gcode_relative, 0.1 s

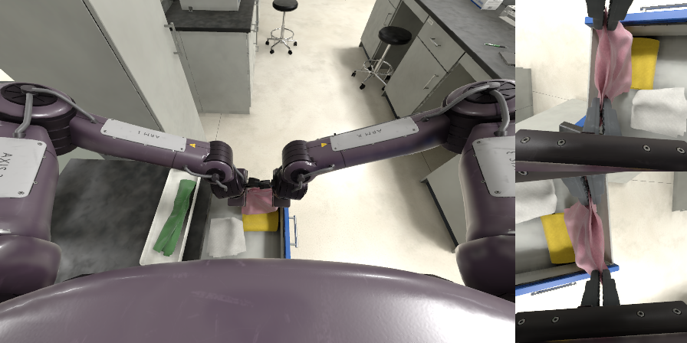R 425 -63 926, 39 7 -92, 92 -5 39, 4. L 429 47 917, 38 -13 -92, -92 5 -39, 4. Base. Head 0 58. Camera 126 0 1528, 53 0 -85, 0 -100 0

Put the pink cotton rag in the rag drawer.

T1 G91 G1 X-9.2 Y-0.3 Z-0.9 A-0.2 B0.2 C0.1 S6.0
T2 G91 G1 X-9.6 Y-0.7 Z-0.5 A0.0 B0.7 C0.0 S3.6
